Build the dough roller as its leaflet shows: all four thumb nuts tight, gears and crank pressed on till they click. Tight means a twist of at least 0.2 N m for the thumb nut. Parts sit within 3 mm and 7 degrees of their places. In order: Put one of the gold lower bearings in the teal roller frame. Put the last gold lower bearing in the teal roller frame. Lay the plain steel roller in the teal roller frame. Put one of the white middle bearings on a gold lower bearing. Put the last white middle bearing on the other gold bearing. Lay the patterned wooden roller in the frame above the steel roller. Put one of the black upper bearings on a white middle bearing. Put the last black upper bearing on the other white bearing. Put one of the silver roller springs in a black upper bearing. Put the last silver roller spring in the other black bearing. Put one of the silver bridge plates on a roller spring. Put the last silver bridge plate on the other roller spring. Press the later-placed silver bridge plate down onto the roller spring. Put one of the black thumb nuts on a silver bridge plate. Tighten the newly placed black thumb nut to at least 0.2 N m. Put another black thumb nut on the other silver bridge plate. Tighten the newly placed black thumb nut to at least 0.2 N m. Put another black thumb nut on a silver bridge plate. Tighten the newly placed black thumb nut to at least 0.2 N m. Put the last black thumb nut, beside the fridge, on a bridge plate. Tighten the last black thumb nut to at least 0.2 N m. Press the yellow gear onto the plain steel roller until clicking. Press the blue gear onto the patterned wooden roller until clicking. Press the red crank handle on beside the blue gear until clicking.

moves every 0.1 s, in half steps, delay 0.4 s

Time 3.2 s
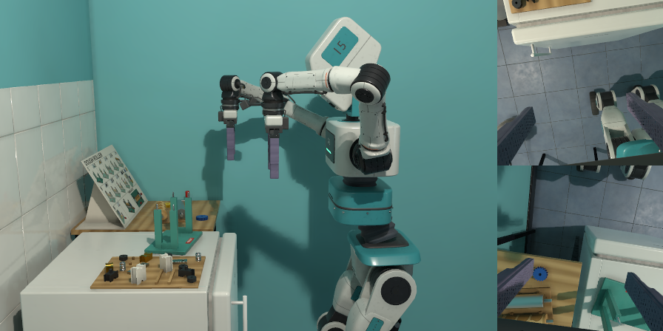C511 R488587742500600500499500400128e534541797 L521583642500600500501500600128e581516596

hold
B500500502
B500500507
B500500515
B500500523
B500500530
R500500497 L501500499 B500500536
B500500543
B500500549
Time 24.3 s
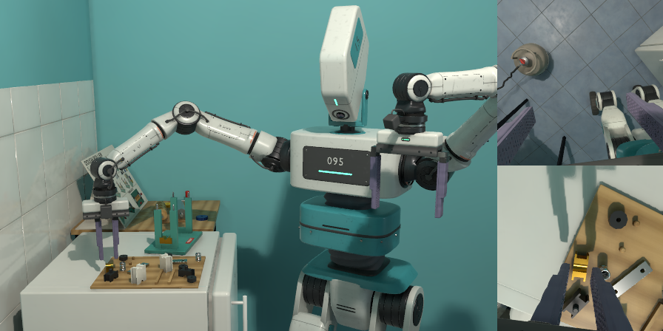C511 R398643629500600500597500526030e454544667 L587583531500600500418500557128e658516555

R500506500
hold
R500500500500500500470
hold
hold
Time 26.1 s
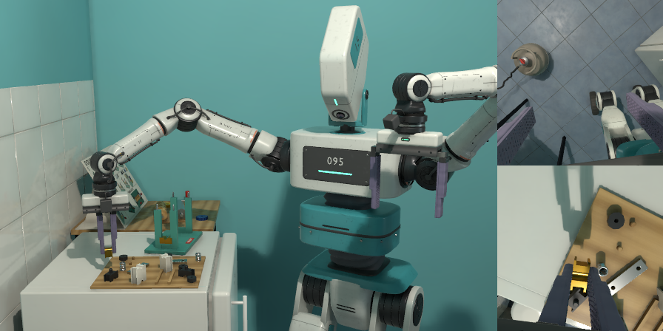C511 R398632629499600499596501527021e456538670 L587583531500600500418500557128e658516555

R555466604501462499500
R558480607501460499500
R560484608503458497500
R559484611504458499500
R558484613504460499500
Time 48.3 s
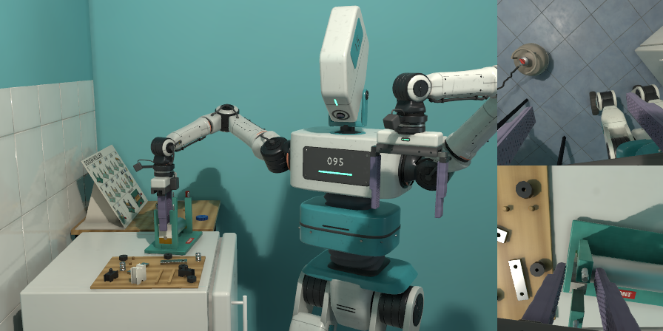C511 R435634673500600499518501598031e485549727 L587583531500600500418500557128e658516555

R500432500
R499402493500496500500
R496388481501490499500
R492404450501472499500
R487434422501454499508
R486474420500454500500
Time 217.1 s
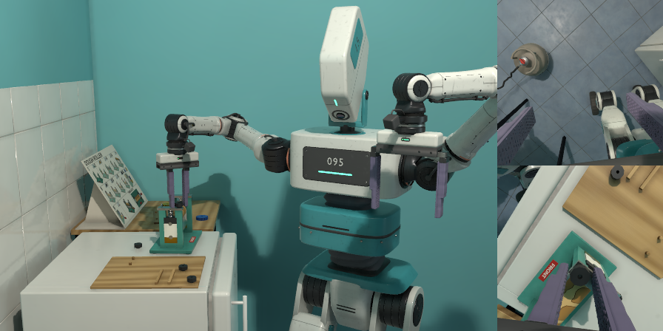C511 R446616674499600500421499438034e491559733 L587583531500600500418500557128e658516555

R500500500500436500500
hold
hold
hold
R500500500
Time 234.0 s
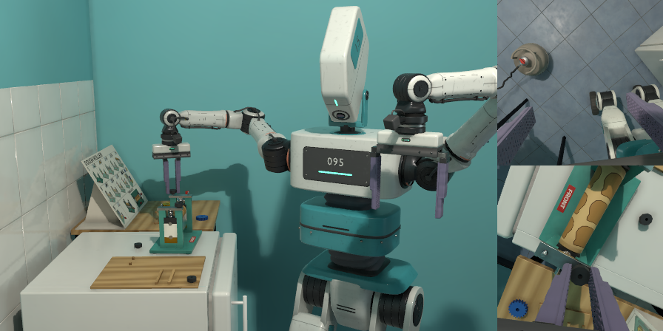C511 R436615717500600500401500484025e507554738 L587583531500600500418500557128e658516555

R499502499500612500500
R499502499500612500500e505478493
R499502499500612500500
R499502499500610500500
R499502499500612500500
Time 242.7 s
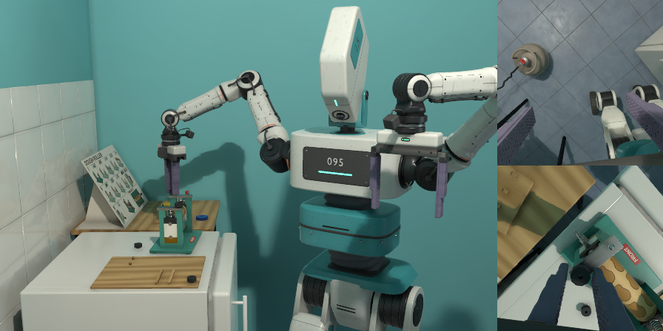C511 R436615717500600500558500419034e506520719 L587583531500600500418500557128e658516555

R500500500500392500500
R499500501500390500500
R500500500501390501500
R500500500501392501500e506538527
R500500500501392499500
R500502500501392499500
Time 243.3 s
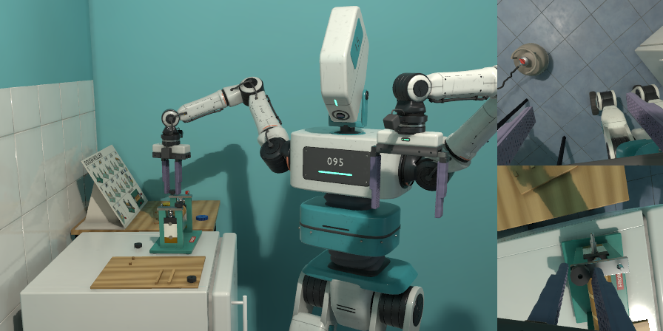C511 R436615717500600499596500472034e508526724 L587583531500600500418500557128e658516555

R500502500500392500500
R500500500500390500500e502536520
R500500500500390500500
R500500500500392500500
R500500500500392500500
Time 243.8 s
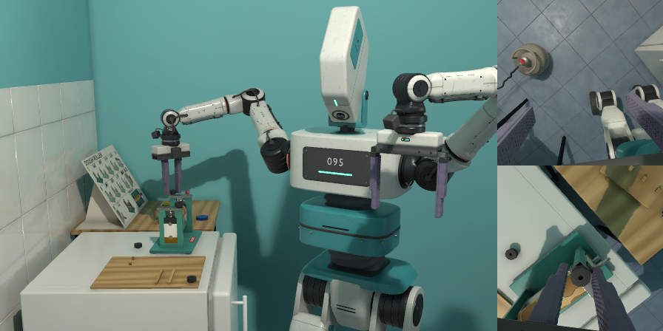C511 R435615717500600500573500569034e508536731 L587583531500600500418500557128e658516555

R500500500500392500500e500530511
R500500500500392500500
R500500500501390501500
R500500500500390500500
R500500500501392499500e495526507
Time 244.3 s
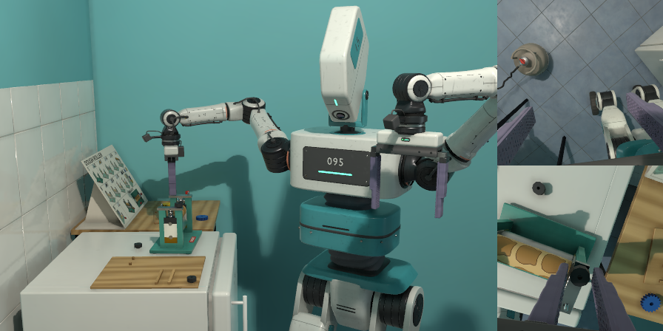C511 R435615717500600500467500594034e508546736 L587583531500600500418500557128e658516555

R500500500501392499500
R500500500500390500500
R500500500500390500500
R500500500500392500500e497522506
R500500500500392500500
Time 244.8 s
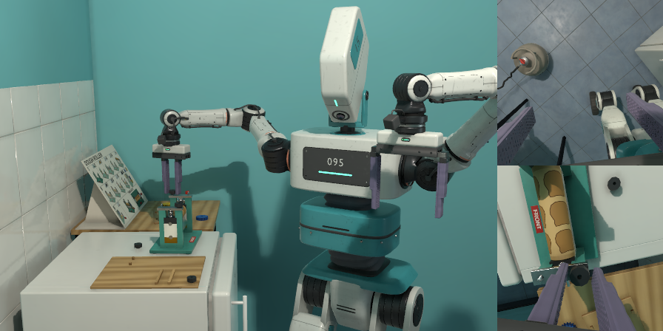C511 R435615717500600500402500518034e508552738 L587583531500600500418500557128e658516555

R500502500501398499466
R500502500501438499500
R500500500500480500500
hold
hold
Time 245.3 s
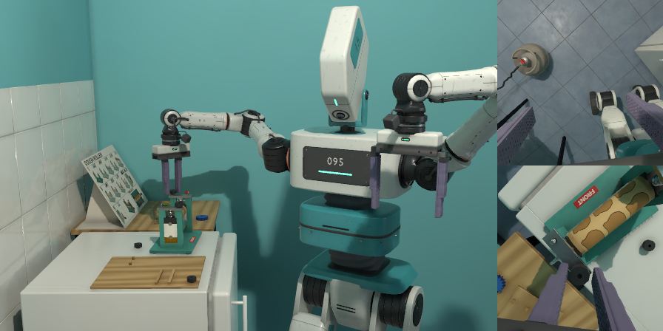C511 R435615717500600500434500425034e507557739 L587583531500600500418500557128e658516555

hold
R500500500500546500500e503498500
R500500500500592500500
R500500500500608500500
R500500500499610501500e506486497
R500500500499610501500
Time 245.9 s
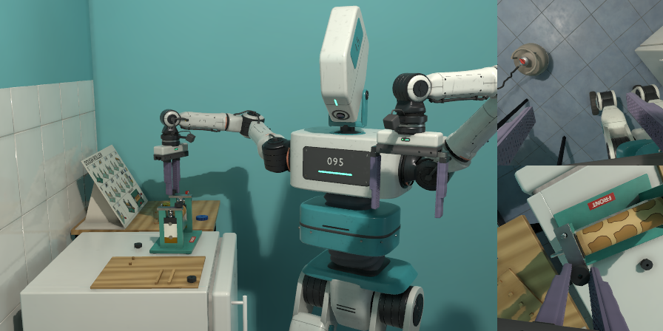C511 R436615717500600500437500423025e507557739 L587583531500600500418500557128e658516555

R500500500500608500500
R500500500500608500500e504482496
R500500500500610500500
R500500500500610500500
R499500499500608500500e503478494
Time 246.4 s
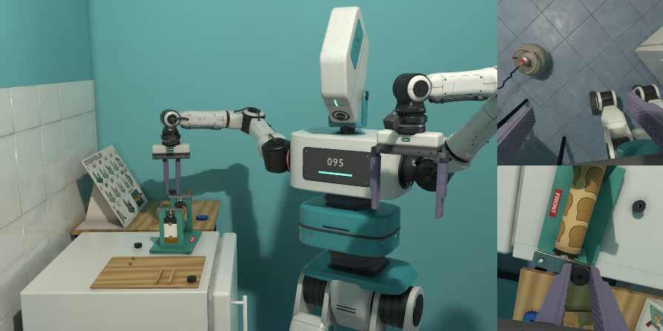C511 R436615717500600500401500515025e508552738 L587583531500600500418500557128e658516555

R499500499500608500500
R499500499499610501500
R499500499499610501500
R499500499500608500500e503476489
R499500499499608501500
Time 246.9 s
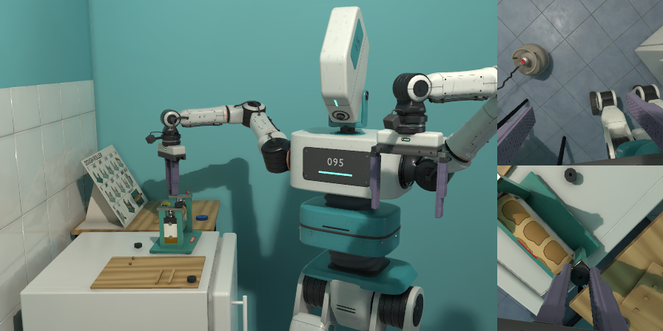C511 R436615717500600500463500593025e508545736 L587583531500600500418500557128e658516555

R497500500499610501500
R497500500499610501500
R497500500499608501500e499472484
R497500500499608501500
R497500500499610501500
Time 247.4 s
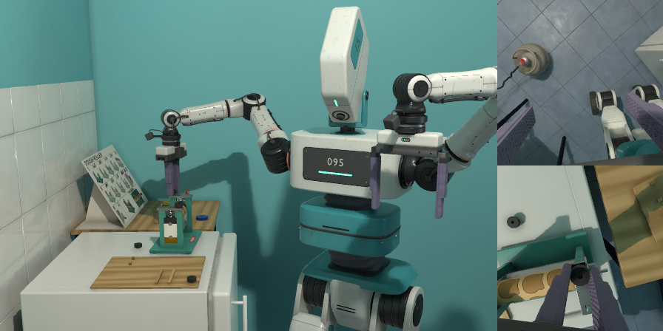C511 R436615717500600500553500585025e509539733 L587583531500600500418500557128e658516555

R499500501500610500500e497466476
R499500501500608500500
R499500501500608500500
R499500501500602500514e494468470
R499500501501562501509
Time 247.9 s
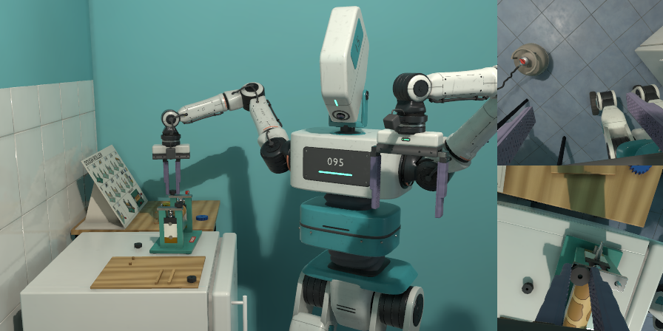C511 R436615717500600500599500485025e508528726 L587583531500600500418500557128e658516555

R499498501500520500500
hold
hold
hold
hold
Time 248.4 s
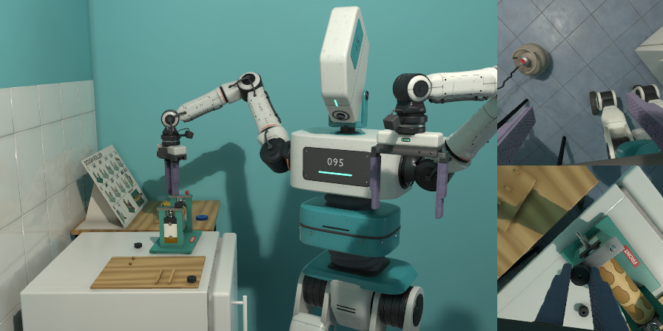C511 R436615717499600500559500420025e506522720 L587583531500600500418500557128e658516555

R500500500
R501502499500500500500
hold
hold
hold
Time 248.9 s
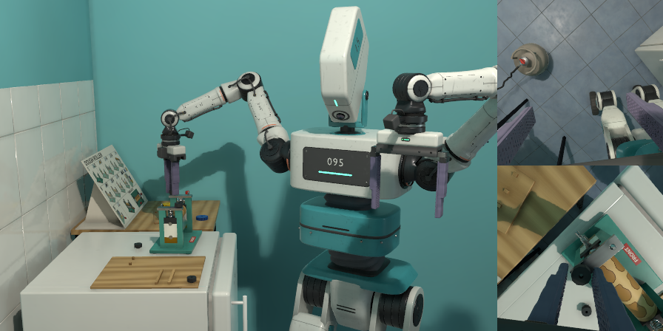C511 R435615717500600500558500419034e506522720 L587583531500600500418500557128e658516555

R500500500500454500500
R500500500500406500500
R500500500500392500500e510538534
R500500500501392501500
R500500500501390501500
R500500500501390499500e502538526
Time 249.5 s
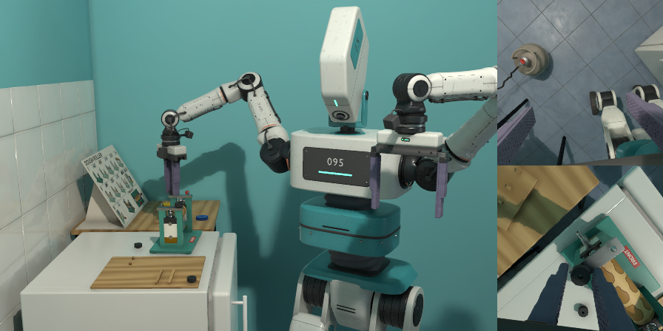C511 R435615717500600500569500428034e507523721 L587583531500600500418500557128e658516555

R500500500501392499500
R499500501500392500500
R500500500500392500500
R500500500500392500500e499534517
R500500500500390500500
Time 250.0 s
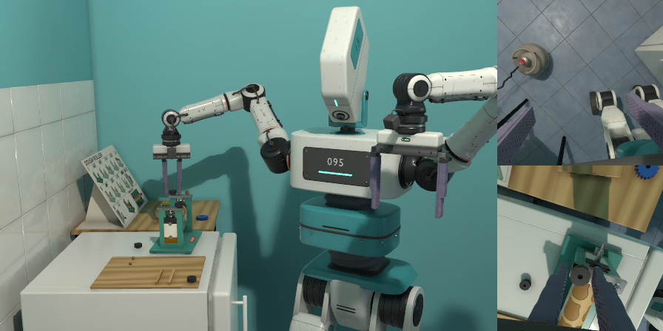C511 R435615717500600500594500534034e509535731 L587583531500600500418500557128e658516555

R500500500500390500500
R500500500503392500500
R500500500501392501500e500528511
R500500500500392500500
R501502501501392499500
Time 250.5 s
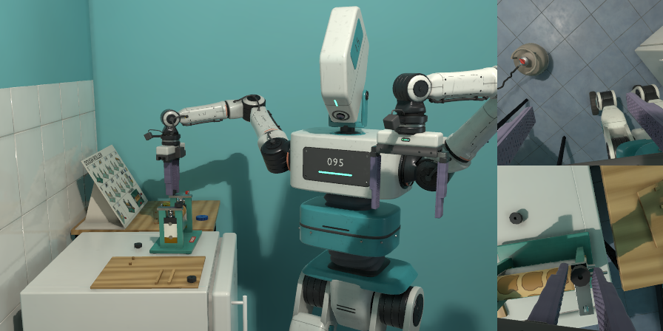C511 R435615717500600499528501596034e509542734 L587583531500600500418500557128e658516555

R500502500501390499500e495526507
R501500499500390500500
R500500500500392500500
R501500501501392499500
R500500500501390499500e497522506
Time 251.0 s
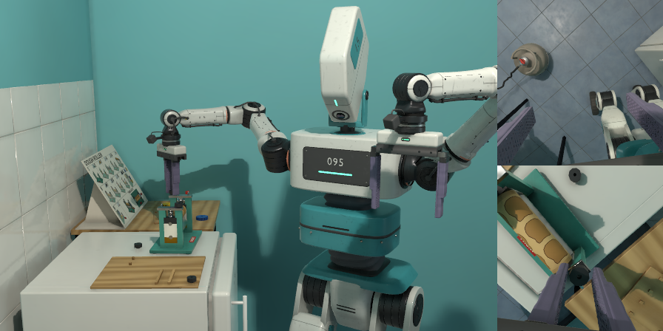C511 R436615717500600501424499565034e508550737 L587583531500600500418500557128e658516555

R500500500501390499500
R500500500500392500500
R500500500500400500466
R500500500501438499500
R500500500501478499500
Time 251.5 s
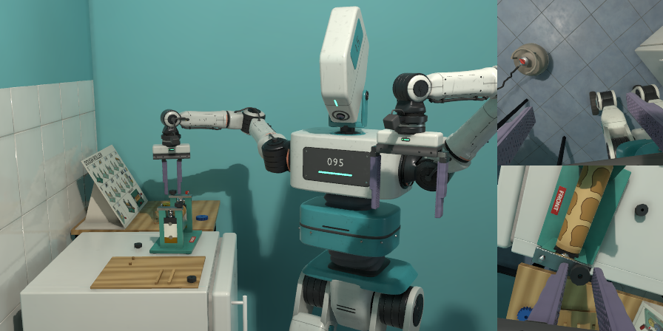C511 R436615717499600500406499466034e507556739 L587583531500600500418500557128e658516555

Re499508501
R500500500
hold
hold
hold
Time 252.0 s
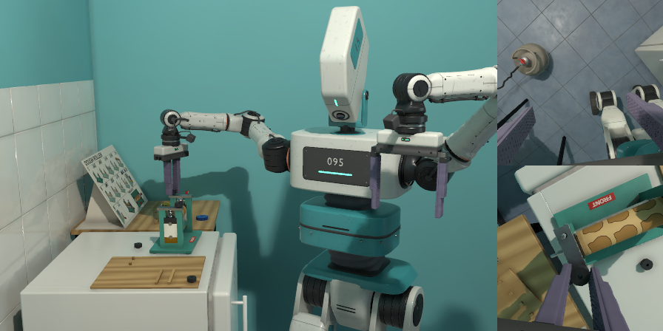C511 R436615717499600500441500419025e507558739 L587583531500600500418500557128e658516555

R500500500500546500500
R500500500500594500500
R500500500500608500500
R500500500500608500500e503486497
R500500500500608500500
R500500500500610500500
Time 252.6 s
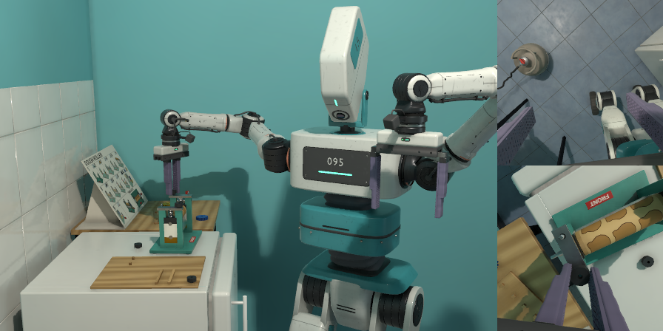C511 R436615717500600501423500436025e507556739 L587583531500600500418500557128e658516555

R500500500500610500500e504482496
R500500500500608500500
R500500500499608501500
R500500500499610501500
R500500500500610500500e502480493
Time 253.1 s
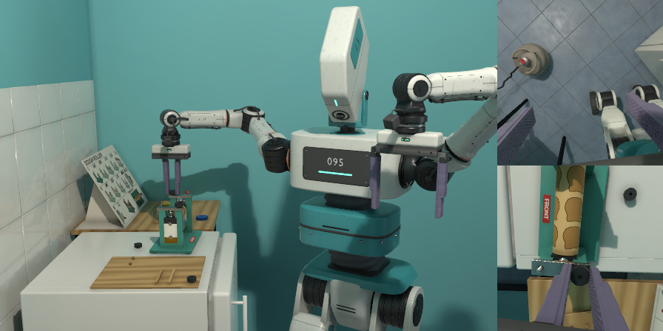C511 R436615717500600501406500535025e508551737 L587583531500600500418500557128e658516555

R500500500500608500500
R500500500500608500500
R500500500500610500500
R500500500500610500500e502476490
R500500500500608500500
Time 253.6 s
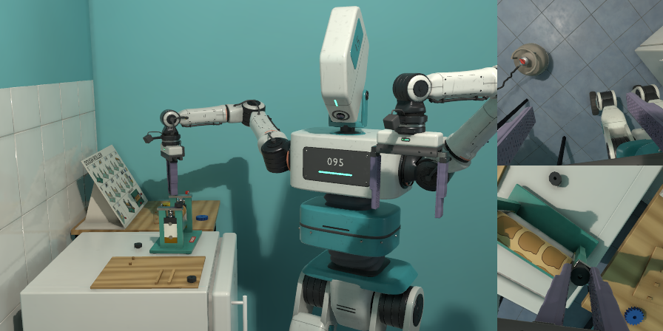C511 R436615717500600500483500599025e508545735 L587583531500600500418500557128e658516555

R500500500500608500500
R500500500500608500500
R500500500500610500500e499470482
R500500500500610500500
R499500501500608500500
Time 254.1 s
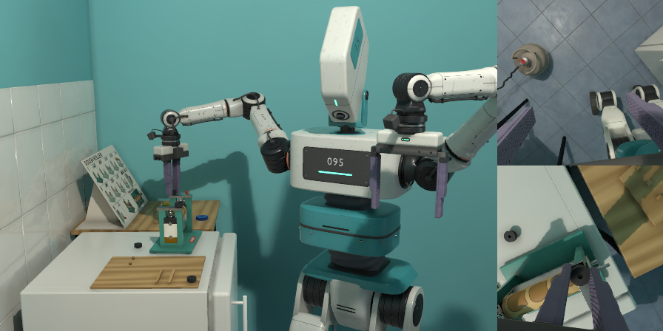C511 R436615717500600500577500564025e508536731 L587583531500600500418500557128e658516555

R499500501500608500500
R499500501500608500500e494466473
R499500501500602500514
R499500501500564500509
hold
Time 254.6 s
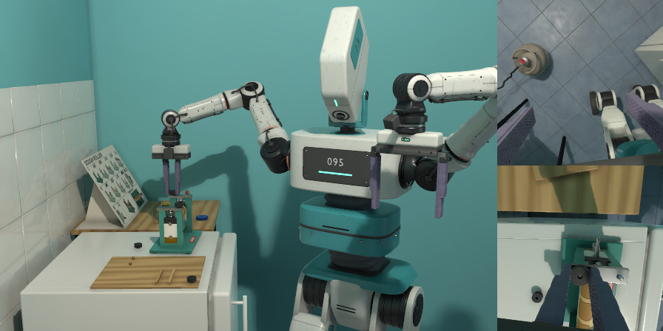C511 R436616717500600499594500466025e507527725 L587583531500600500418500557128e658516555

hold
hold
hold
hold
hold
